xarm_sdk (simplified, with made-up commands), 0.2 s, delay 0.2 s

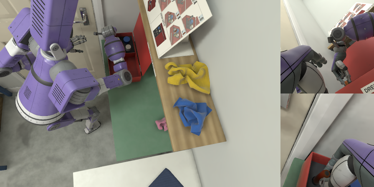R 480 149 89, 0 0 -100, 72 69 0, 6, tips 15 31 124, 16 59 126, 7 45 63, -10 43 56. L 285 200 101, 90 -22 -37, -36 9 -93, 96, tips 15 12 123, 21 -106 124, 4 -106 125, -13 -107 122. Base. Camera 43 -539 1113, 30 21 -93, 76 -64 11
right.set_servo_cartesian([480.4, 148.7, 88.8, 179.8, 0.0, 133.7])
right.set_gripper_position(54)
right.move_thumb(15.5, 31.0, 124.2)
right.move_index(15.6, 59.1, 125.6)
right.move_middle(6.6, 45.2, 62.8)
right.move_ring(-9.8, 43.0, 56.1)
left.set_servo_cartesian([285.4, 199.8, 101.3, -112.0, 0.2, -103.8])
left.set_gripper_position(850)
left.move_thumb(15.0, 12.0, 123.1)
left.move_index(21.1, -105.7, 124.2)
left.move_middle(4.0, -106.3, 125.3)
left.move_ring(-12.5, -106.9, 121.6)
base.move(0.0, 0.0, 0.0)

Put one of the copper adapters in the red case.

right.set_servo_cartesian([480.2, 148.9, 84.2, 179.9, 0.0, 133.7])
right.set_gripper_position(0)
right.move_thumb(16.5, 45.0, 120.3)
right.move_index(17.9, 44.7, 120.6)
right.move_middle(6.6, 45.3, 63.4)
right.move_ring(-9.8, 43.1, 56.1)
left.set_servo_cartesian([285.3, 199.9, 101.6, -112.0, 0.2, -103.8])
left.move_middle(4.0, -106.2, 125.3)
